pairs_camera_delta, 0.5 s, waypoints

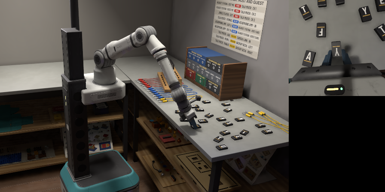R 277 165 1694, 42 77 48, 34 36 -87, 31. Base. Camera 796, 3 -93 -38

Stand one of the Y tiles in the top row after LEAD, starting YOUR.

position x=+5 y=-41 z=+22 rotation rx=+7.1 ry=+9.2 rz=+2.5 grip=-9
